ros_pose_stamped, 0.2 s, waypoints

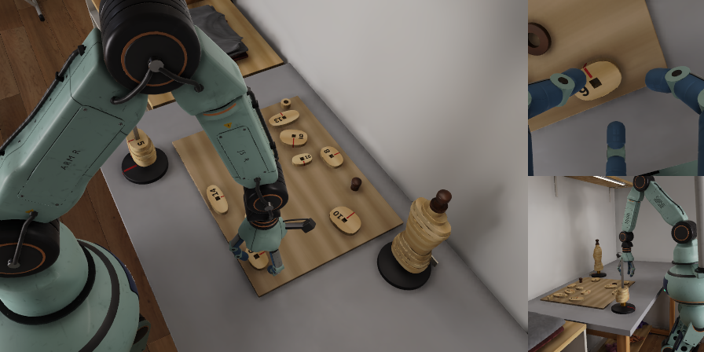R 331 -177 73, 0 -1 -100, -94 -34 0, 56, tips 0 -36 147, 31 18 146, -31 18 146. Base. Camera 3 -503 961, 43 43 -80, 73 -68 2
pose: {position: {x: 0.3309, y: -0.1773, z: 0.0727}, orientation: {x: 0.818, y: -0.575, z: 0.002, w: 0.002}}
gripper: {position: 0.0563}
thumb: {thumb_x: 0.0000, thumb_y: -0.0364, thumb_z: 0.1471}
index: {index_x: 0.0315, index_y: 0.0176, index_z: 0.1463}
middle: {middle_x: -0.0311, middle_y: 0.0181, middle_z: 0.1464}
base: {forward: 0.0000, left: 0.0000, turn_left: 0.000}

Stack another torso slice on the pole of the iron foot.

pose: {position: {x: 0.3340, y: -0.1763, z: 0.0507}, orientation: {x: 0.820, y: -0.572, z: 0.006, w: 0.000}}
gripper: {position: 0.0562}
index: {index_x: 0.0318, index_y: 0.0177, index_z: 0.1464}
middle: {middle_x: -0.0318, middle_y: 0.0178, middle_z: 0.1463}
